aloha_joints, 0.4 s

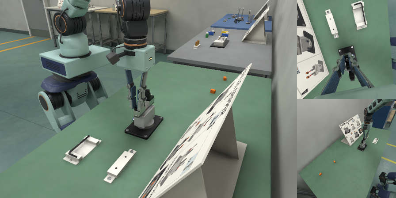R joints -5 37 -30 93 21 57 49, 536 -150 121, -1 0 -100, -99 -15 1, 15. Torso joints 386. Base. Camera 919 -599 455, -53 70 -48, 80 60 0
[-0.092, 0.647, -0.532, 1.618, 0.369, 0.988, 0.857, 0.11, 0.386, 0.000, 0.000, 0.000]

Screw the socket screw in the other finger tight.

[0.014, 0.626, -0.370, 1.597, 0.251, 0.974, 0.172, 0.05, 0.386, 0.000, 0.000, 0.000]
